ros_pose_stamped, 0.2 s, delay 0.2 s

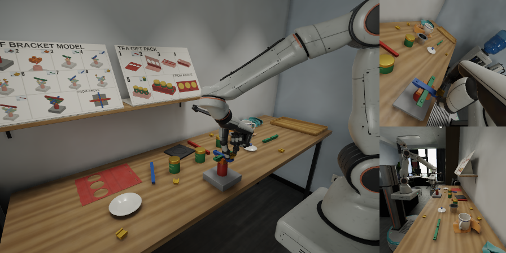R 462 94 159, -2 -2 -100, 7 -100 2, 9, tips 22 46 176, 22 88 177, 10 65 89, -14 60 80, -31 59 72. Base. Camera -29 634 536, 78 -52 -34, -56 -83 -1
pose: {position: {x: 0.4617, y: 0.0945, z: 0.1586}, orientation: {x: 0.999, y: 0.035, z: -0.010, w: 0.008}}
gripper: {position: 0.0092}
thumb: {thumb_x: 0.0215, thumb_y: 0.0457, thumb_z: 0.1760}
index: {index_x: 0.0222, index_y: 0.0878, index_z: 0.1773}
middle: {middle_x: 0.0097, middle_y: 0.0645, middle_z: 0.0890}
ring: {ring_x: -0.0142, ring_y: 0.0603, ring_z: 0.0798}
little: {little_x: -0.0311, little_y: 0.0592, little_z: 0.0720}
base: {forward: 0.0000, left: 0.0000, turn_left: 0.000}

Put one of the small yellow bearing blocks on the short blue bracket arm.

pose: {position: {x: 0.4624, y: 0.0953, z: 0.1569}, orientation: {x: 0.999, y: 0.035, z: -0.018, w: 0.006}}
gripper: {position: 0.0000}
thumb: {thumb_x: 0.0224, thumb_y: 0.0573, thumb_z: 0.1730}
index: {index_x: 0.0237, index_y: 0.0775, index_z: 0.1742}
middle: {middle_x: 0.0096, middle_y: 0.0646, middle_z: 0.0889}
ring: {ring_x: -0.0146, ring_y: 0.0599, ring_z: 0.0797}
little: {little_x: -0.0305, little_y: 0.0592, little_z: 0.0718}
base: {forward: 0.0000, left: 0.0002, turn_left: 0.000}
